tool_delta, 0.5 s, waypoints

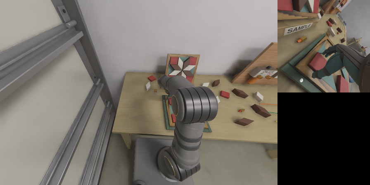R 256 558 407, 0 100 0, 100 0 -4, 66, tips 13 -1 105, 18 78 106, 3 78 105. Base. Camera 1459, 0 76 65, 100 0 0

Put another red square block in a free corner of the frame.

R620374475495510461502t500499500i500502500m500502500 B500500500
